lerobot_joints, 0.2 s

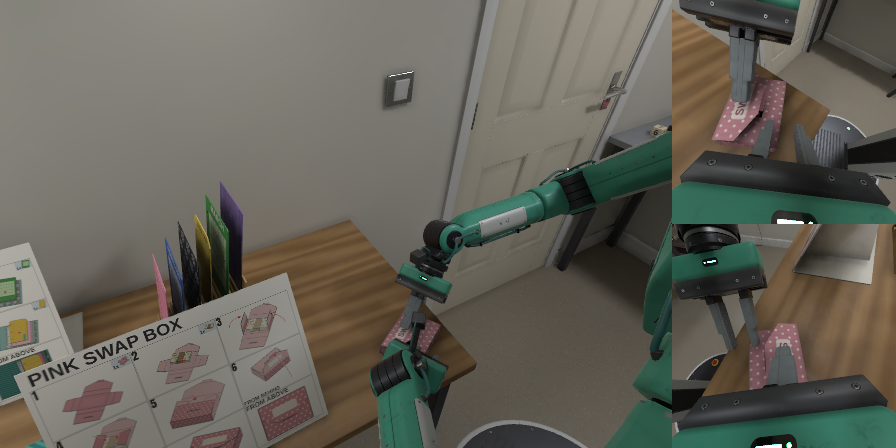R joints 37 19 -71 92 -111 51 -44, 457 111 62, -8 70 -71, 99 14 3, 0. L joints 8 53 -50 112 -101 39 -56, 386 143 46, 11 -74 -66, -99 -14 -1, 30. Torso joints 780. Base. Camera 203 619 781, 52 -58 -62, -75 -67 -1
{"right_j1.pos": 36.8, "right_j2.pos": 19.4, "right_j3.pos": -71.4, "right_j4.pos": 92.3, "right_j5.pos": -111.1, "right_j6.pos": 51.3, "right_j7.pos": -44.1, "right_grip.pos": 0, "left_j1.pos": 8.5, "left_j2.pos": 52.6, "left_j3.pos": -50.4, "left_j4.pos": 112.5, "left_j5.pos": -101.5, "left_j6.pos": 38.9, "left_j7.pos": -56.0, "left_grip.pos": 27, "t1.pos": 779.6, "forward.pos": 0.0, "left.pos": 0.0, "turn_left.pos": 0.0}

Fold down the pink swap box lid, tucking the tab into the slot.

{"right_j1.pos": 36.7, "right_j2.pos": 19.2, "right_j3.pos": -71.5, "right_j4.pos": 91.6, "right_j5.pos": -111.1, "right_j6.pos": 51.0, "right_j7.pos": -44.8, "right_grip.pos": 0, "left_j1.pos": 8.8, "left_j2.pos": 52.1, "left_j3.pos": -50.8, "left_j4.pos": 111.7, "left_j5.pos": -101.9, "left_j6.pos": 39.7, "left_j7.pos": -55.5, "left_grip.pos": 27, "t1.pos": 779.0, "forward.pos": 0.0, "left.pos": 0.0, "turn_left.pos": 0.0}
